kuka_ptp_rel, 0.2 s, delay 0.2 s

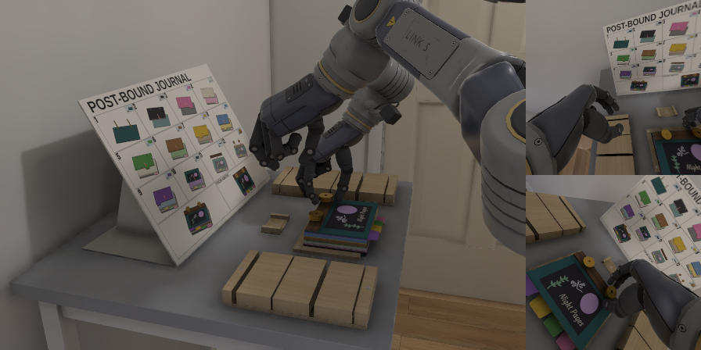R joints 20 96 -132 107 31 -43 102, 445 -44 55, -1 0 -100, 92 39 -1, 29, tips 16 25 125, 24 70 126, 6 69 125, -10 42 56, -22 42 51. L joints 61 66 -87 123 40 -78 82, 461 157 191, 9 -33 -94, -96 -30 1, 26, tips 15 -26 124, 24 -67 125, 6 -68 125, -10 -40 66, -21 -39 59. Torso joints 599. Base. Camera 281 813 414, 30 -89 -34, -95 -31 -3

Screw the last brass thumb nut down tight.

R: PTP_REL {A1 -4.19, A2 3.51, A3 -7.17, A4 -8.77, A5 -4.50, A6 25.18, A7 -10.03}
R: GRIP(30.6)
R: SET_index({index_x -1.0, index_y -1.5, index_z -0.3})
R: SET_ring({ring_x 0.1, ring_y 0.2, ring_z 0.9})
R: SET_little({little_x 1.4, little_y -0.8, little_z 3.7})
L: PTP_REL {A1 -0.06, A2 0.01, A3 0.00, A4 -0.02, A5 -0.01, A6 -0.02, A7 0.03}
L: GRIP(26.4)
